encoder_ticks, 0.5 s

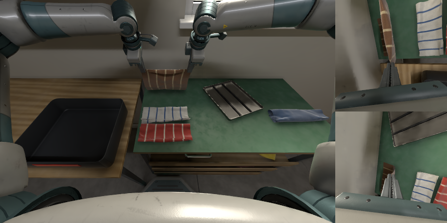R joints 115 29 -108 106 -94 73 -13, 675 -117 217, 41 0 -91, -91 0 -41, 3. L joints 108 33 -99 106 81 -80 -15, 676 134 217, 41 0 -91, -91 0 -41, 2. Torso joints 634. Base. Head 0 52. Camera 131 0 552, 61 0 -79, 0 -100 0
3359,2382,818,3249,978,2875,1897,3,3280,2422,927,3259,2974,1139,1874,2,634,0,0,2048,2049,2640

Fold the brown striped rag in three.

3311,2377,811,3232,1118,2905,1847,5,3234,2415,918,3240,3110,1108,1842,0,634,0,0,2048,2050,2639
